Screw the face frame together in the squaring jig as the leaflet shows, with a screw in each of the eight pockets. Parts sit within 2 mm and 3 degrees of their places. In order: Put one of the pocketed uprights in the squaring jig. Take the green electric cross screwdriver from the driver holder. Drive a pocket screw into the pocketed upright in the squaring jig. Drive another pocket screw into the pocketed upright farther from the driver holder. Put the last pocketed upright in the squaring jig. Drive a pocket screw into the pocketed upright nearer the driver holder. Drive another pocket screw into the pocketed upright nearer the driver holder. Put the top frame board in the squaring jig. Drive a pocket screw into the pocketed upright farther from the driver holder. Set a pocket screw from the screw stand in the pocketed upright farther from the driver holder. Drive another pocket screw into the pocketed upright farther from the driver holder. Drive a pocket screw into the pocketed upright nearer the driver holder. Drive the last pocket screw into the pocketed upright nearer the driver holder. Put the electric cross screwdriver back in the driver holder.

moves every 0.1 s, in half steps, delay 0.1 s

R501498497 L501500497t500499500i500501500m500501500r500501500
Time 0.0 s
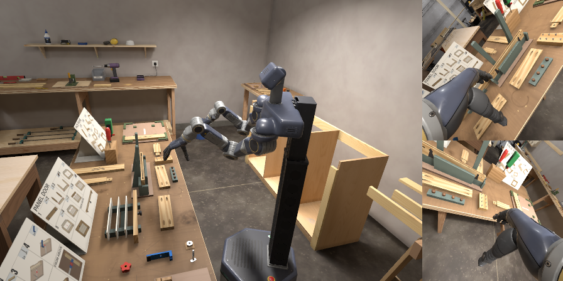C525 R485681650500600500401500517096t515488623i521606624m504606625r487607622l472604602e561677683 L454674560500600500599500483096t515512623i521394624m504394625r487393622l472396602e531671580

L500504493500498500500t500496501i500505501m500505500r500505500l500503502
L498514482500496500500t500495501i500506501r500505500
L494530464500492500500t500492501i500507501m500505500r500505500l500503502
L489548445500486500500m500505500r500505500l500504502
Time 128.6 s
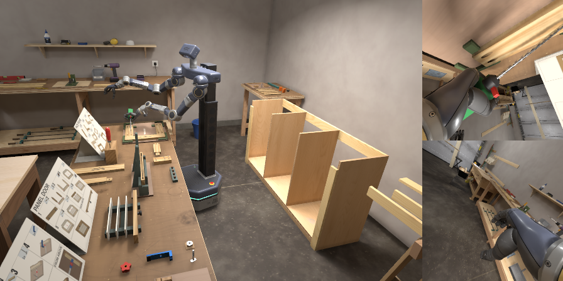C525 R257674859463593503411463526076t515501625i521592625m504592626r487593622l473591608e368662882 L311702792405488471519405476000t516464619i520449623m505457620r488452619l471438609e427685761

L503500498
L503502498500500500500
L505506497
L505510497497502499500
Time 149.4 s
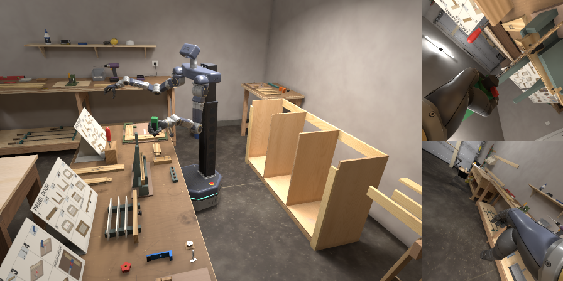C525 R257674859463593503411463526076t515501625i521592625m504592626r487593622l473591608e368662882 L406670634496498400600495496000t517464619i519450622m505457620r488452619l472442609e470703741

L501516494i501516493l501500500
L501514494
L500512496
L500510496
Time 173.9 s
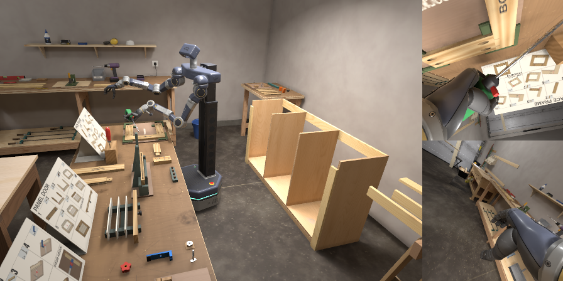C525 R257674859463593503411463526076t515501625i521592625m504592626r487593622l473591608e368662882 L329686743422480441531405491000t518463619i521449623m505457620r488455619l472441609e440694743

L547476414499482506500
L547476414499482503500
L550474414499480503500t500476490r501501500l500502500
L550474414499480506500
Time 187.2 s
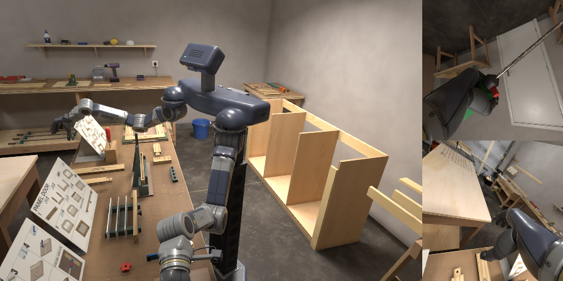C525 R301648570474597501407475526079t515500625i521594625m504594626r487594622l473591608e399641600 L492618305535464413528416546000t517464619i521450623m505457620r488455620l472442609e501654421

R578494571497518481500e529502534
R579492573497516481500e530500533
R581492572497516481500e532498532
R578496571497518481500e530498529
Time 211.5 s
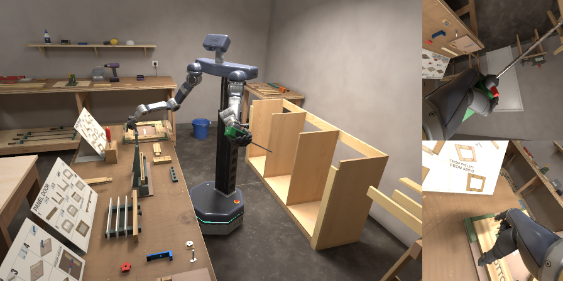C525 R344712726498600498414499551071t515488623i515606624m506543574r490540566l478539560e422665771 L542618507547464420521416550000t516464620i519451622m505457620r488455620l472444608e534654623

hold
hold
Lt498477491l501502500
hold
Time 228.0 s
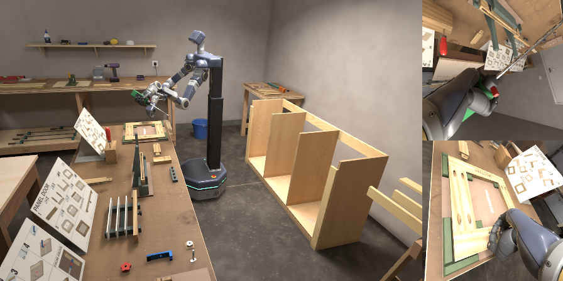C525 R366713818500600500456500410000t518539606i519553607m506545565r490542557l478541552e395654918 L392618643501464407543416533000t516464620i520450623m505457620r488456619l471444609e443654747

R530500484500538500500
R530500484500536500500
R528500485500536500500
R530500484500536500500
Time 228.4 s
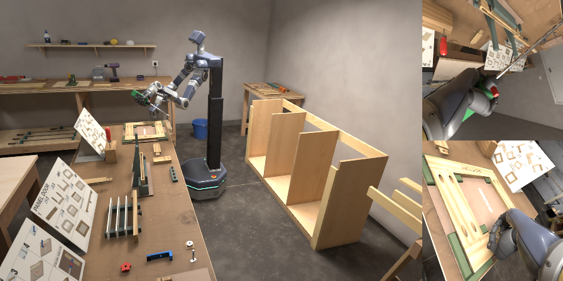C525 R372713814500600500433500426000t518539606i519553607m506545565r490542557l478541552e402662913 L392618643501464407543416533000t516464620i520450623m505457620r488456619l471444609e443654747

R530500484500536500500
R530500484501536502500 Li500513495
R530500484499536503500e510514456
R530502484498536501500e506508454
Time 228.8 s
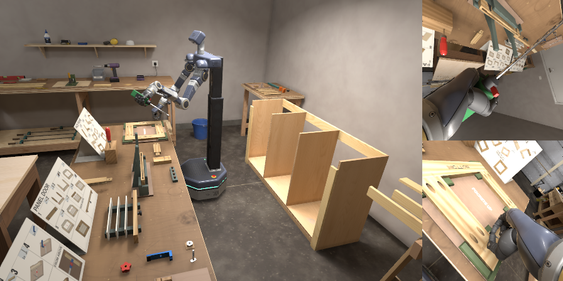C525 R378714810500600500415500447000t518539606i519553607m506545565r490542557l478541552e408668904 L392618643501464407543416533000t516464620i522449623m505457620r488456619l471444609e443654747

R528502485500534500500 Li497511495l502504499
R526500488500532500500
R521500492500524500500 Li498513495
R513500494500514500500 Li499515494l502503499
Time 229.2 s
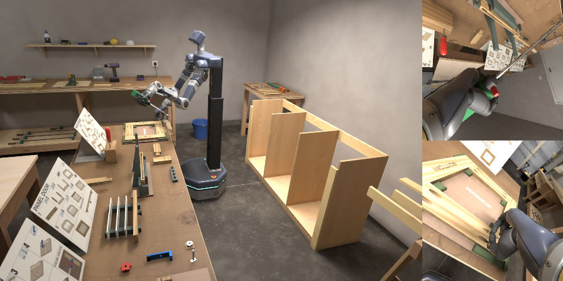C525 R384714806500600499405500470000t518539606i519553607m506545565r490542557l478541552e409670895 L392618643501464407543416533000t516464620i520449623m505457620r488455619l471444609e443654747

R506498498
Li496511496
R502498503500500500500 Lt497477491i494507497l500503499
Li495510496
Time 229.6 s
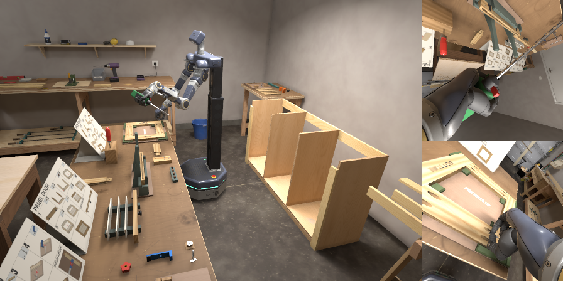C525 R385714806500600500404500474000t518539606i519553607m506545565r490542557l478541552e410670892 L392618643501464407543416533000t516464620i523447624m505457620r488455619l473443609e443654747

R501500502 Li498516493
R501504502
R500512504
R502522506 Li497513495
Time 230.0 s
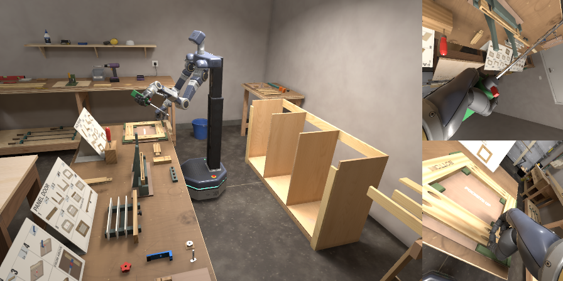C525 R385715805500600500404500474000t518539606i519553607m506545565r490542557l478541552e410670892 L392618643501464407543416533000t516464620i523448623m505457620r488455619l472443608e443654747

R499530506
R499534506500500500500
R499532506 Lt498478492i498516493l501502500
R500526504
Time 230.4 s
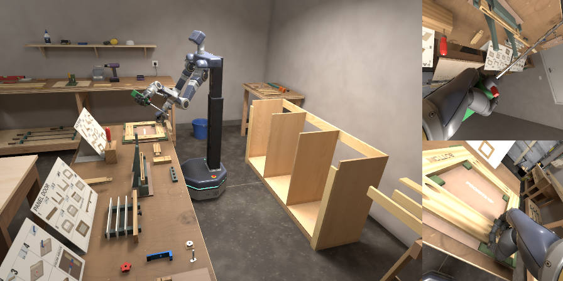C525 R385722806500600500404500474000t518539606i519553607m506545565r490542557l478541552e412672893 L392618643501464407543416533000t516463619i521447624m505457620r488455619l472443608e443654747

R502518503 Li500517492
R500510504e494496499 Li502518492l501502499
R502504503t500502500i501496498
Rt500501500i500499499
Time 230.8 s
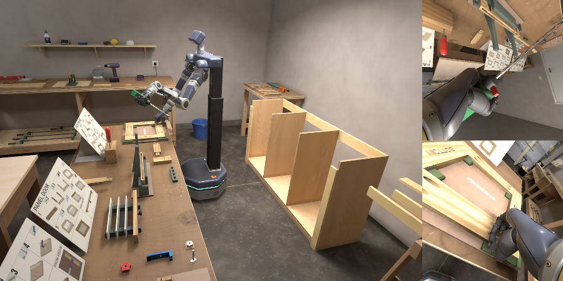C525 R384725806500600500404500474000t518539606i519553607m506545565r490542557l478541552e412672893 L392618643501464407543416533000t515464620i519449623m505457620r488455619l471444608e443654747

R501500502t500499500i500501500 Li500515494
Rt500498500i500502500
Rt500496500i499504500
Rt500495500i499505500 Lt499478491i502518492l501501500
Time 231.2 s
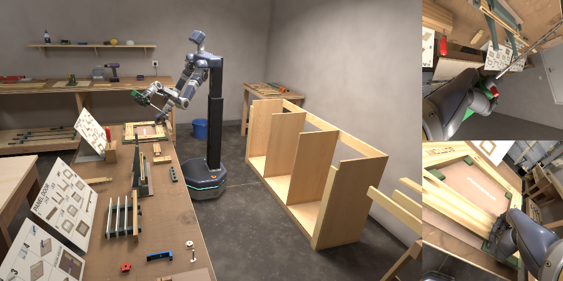C525 R385726806500600500404500474000t518537606i519554607m506545565r490542557l478541552e412672893 L392618643501464407543416533000t515464620i517448623m505457620r488455619l470444608e443654747

Ri499507500m500500502r500500503l500499503
Ri499507501m500497505r500500504
Ri499504501m500498505r500499503 Li500516494
R502492503i500501501m500500506r500500502l501498503
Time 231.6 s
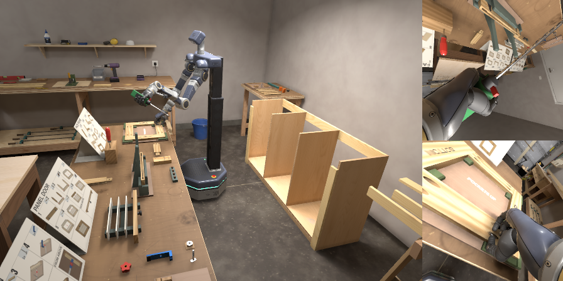C525 R384726806500600500404500474004t517533606i518562607m506543568r490542560l478540555e412672893 L392618643501464407543416533000t515463620i520449623m505457620r488455619l471443608e443654747

R502484503m500501505r500500502l501498503
R499470503i500499500r500500502
R499456503r500500502l501500502
R502448503r500500502 Li500518492r500499501
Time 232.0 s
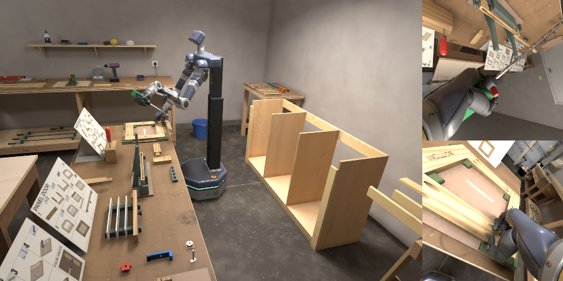C525 R384721806500600500403500474005t517533606i518562608m506543574r490542563l479538558e412671893 L392618643501464407543416533000t515464620i520447624m505457620r488455619l471443608e443654747

R502448503l500501501
R502460503r500499501l500501501 Li500519491
R501474502r500499501e484492493
R501488502
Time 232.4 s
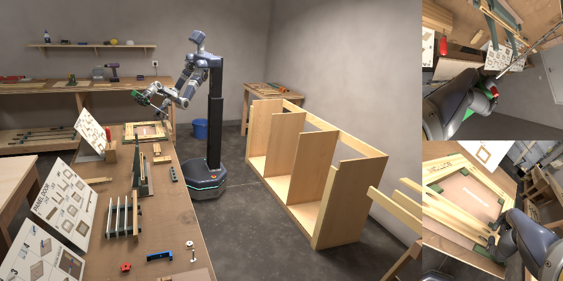C525 R385712806500600500404500474005t517533606i518562608m506543574r490541565l479539559e410670893 L392618643501464407543416533000t515463620i520449623m505457620r488454620l471443608e443654747

Rr500499501 Li499514494l500502500
hold
R502498503
R502498506t500495500i500504499
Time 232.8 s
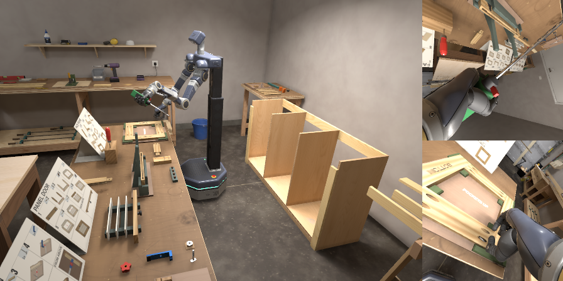C525 R384711806500600500404500474005t517533606i518562608m506543574r490540566l479539560e408670892 L392618643501464407543416533000t516463620i521449623m505457620r488454620l470443609e443654747

R493498516500504500500t499488501i499512499
R486496530500508500500t498481506i497520506
R470492554498516501500t497483512i497523517 Li499515494l501503499
R459490578499522503500t499478516i499524516e522510546
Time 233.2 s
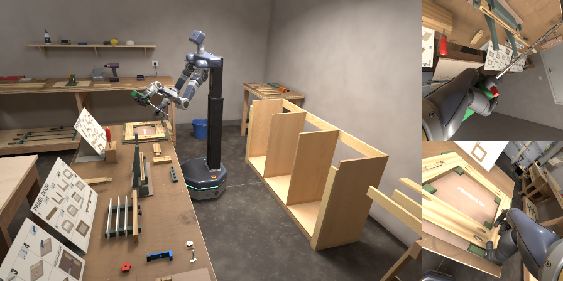C525 R382710811500600500402500478029t516517611i516579613m506543574r490540566l479539560e409670895 L392618643501464407543416533000t516463620i521449623m505457620r488454620l470443609e443654747

R452488589499526503500t500475510i500522506e525508551 Lt499478492i500517493
R450488593499528503500t501481504i501513500e528510548 Li502519491l502502500
R448488594499528503500t500491500e529508543
R450488593499528503500t499496499e527506540 Li500517492
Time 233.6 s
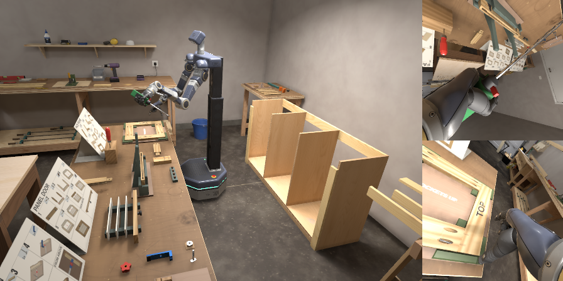C525 R371708830498600499400498498069t516490624i515605624m506543574r490540566l479539560e416673905 L392618643501464407543416533000t515464620i520449623m505457620r488454620l470444609e443654747

R450488593499528503500e524504534
R448490594499528503500e522502531 Li499515494
R448488594499528503500e517500527
R450488593499528503500e510498524 Li498514494
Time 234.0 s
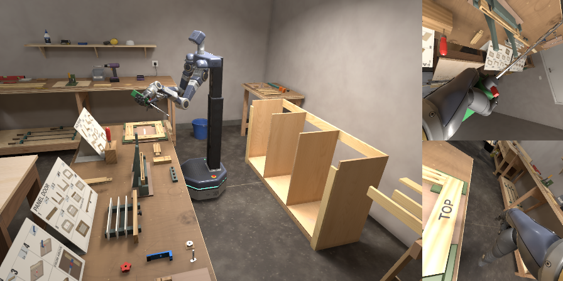C525 R359705850496600498402496519072t515488623i515606624m506543574r490540566l479539560e422674913 L392618643501464407543416533000t516464620i523449623m505457620r488454620l471443609e443654747

R448488594499528503500e505496523 Lt498477491i496513495l500503499
R448488594499528503500e502494522 Li495512495
R450488593498526504500e497492521
R450488593498526504500e491490520 Li499518492
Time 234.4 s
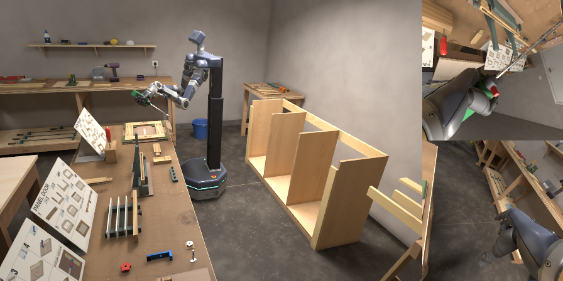C525 R347703870494600498408495539072t515488623i515605624m506543574r490540566l479539560e424674919 L392618643501464407543416533000t516463620i520447624m505457620r488454620l471444609e443654747

R448488594499528503500e486486518
R450488593499528503500e480484517
R450488590499526503500e477484517 Li498516493l501502500
R455488583499524503500e476482515
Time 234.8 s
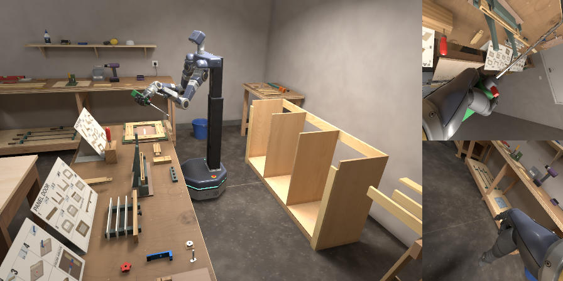C525 R335701890492600499418494557072t515488623i515605624m506543574r490540566l479539560e422671923 L392618643501464407543416533000t516464620i522448623m505457620r488454620l471444609e443654747

R467492561499518503500
R480494539499512503500
R491496520
hold
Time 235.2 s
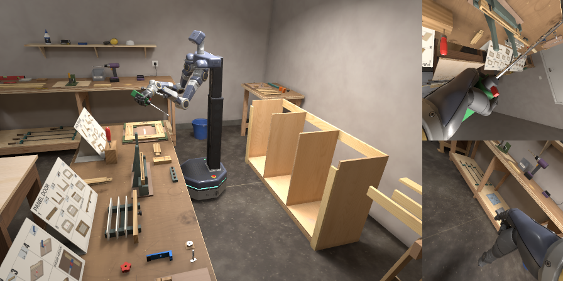C525 R328699901490600499426493567072t515488623i515605624m506543574r490540566l479539560e419668925 L392618643501464407543416533000t516464620i522448623m505457620r488454620l471443609e443654747

hold
Lt499478491i497515493l502504499
hold
Li496513494
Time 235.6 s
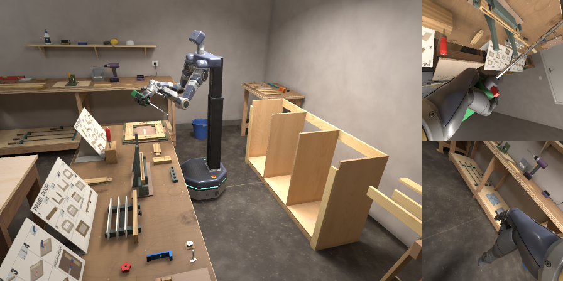C525 R328699901490600500426493567072t515488623i515605624m506543574r490540566l479539560e419668926 L392618643501464407543416533000t517464620i525450623m505457620r488454620l472443609e443654747

R503502501 L502500503i494511496l500504499
R503514501e496512500 L502512503i495512495e497514499
R502530503e494530502 L502528503t499479492i498517493e497530499
R502544503e497542499 L501542502i500519491e499540498
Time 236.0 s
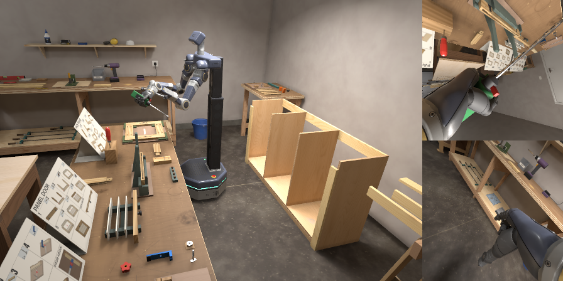C525 R328702901490600500426493567072t515488623i515605624m506543574r490540566l479539560e419669926 L392621643501464407543416533000t516463619i519448623m505457620r488454620l471444609e443655748

R501552502e501544497 L501548502e501544502
R501550502e499542498 L504546502i499517493l503502500e499542503
R501540502e497540499 L504538502e497538499
R502538503e497540499 L502534503e497538499
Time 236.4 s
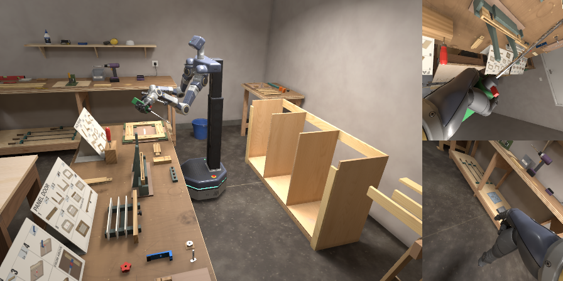C525 R328713901490600500426493567072t515488623i515605624m506543574r490540566l479539560e419679925 L392632643501464407543416533000t516463619i521449623m505457620r488454620l471443609e444665748

R504538502e497540499 L502536503i498516493e499538498
R503538501e496538500 L501536502e499538498
R501532502e493536500 L503528501i499518492e495534496
R501518502e491526501 L504514502i502519491e495522496
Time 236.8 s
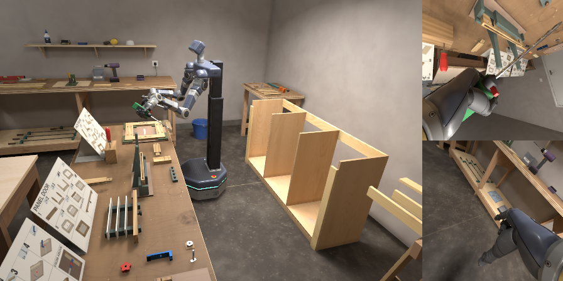C525 R328721901490600500426493567072t515488623i515605624m506543574r490540566l479539560e419688926 L392640643501464407543416533000t516463619i517448623m505457620r488454620l471444609e444674748

L502500503
Lt499479492i499516493l500503499
hold
hold
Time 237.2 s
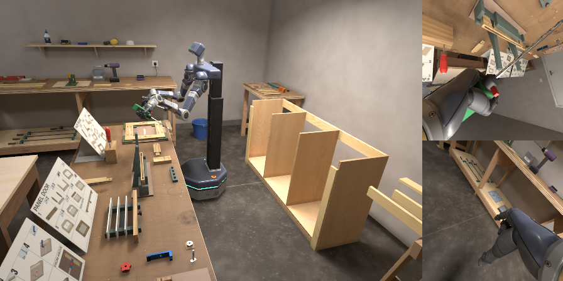C525 R328722901490599500426493567072t515488623i515605624m506543574r490540566l479539560e418691926 L392641643501464407543416533000t516463619i521449623m505457620r488454620l472444609e443677747

R501500502 L502498503
L502496511505500504500
L499496522510498508500
L499494540514496515500
L501494554520494521500
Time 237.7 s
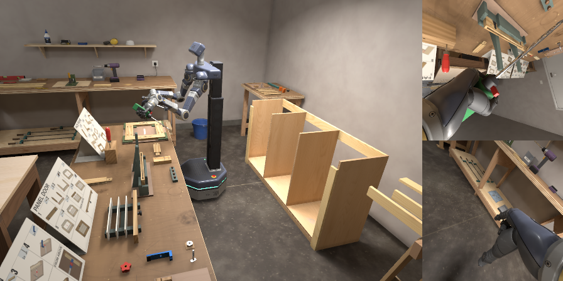C525 R328722901490600500426493567072t515488623i515605624m506543574r490540566l479539560e418691926 L392642645502467406545416531000t516463619i521449623m505457620r488454620l472444609e443677748

L501498561525494525500
L502500563526494526500
L505504561527492528500
L505506561529492527500
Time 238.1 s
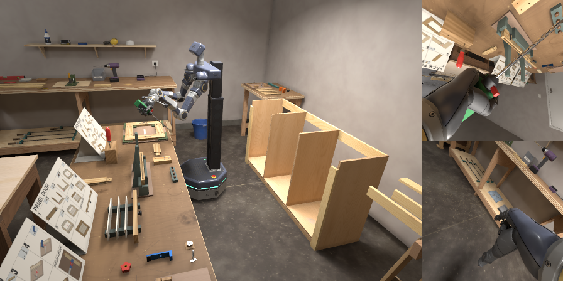C525 R328722901490600500426493567072t515488623i515605624m506543574r490540566l479539560e418691926 L392643657510484402558421519000t516463619i521449623m505457620r488454620l472444609e439679752

L508510561528494525500
L508514561526494526500
L510520560527492528500
L510522560529492527500
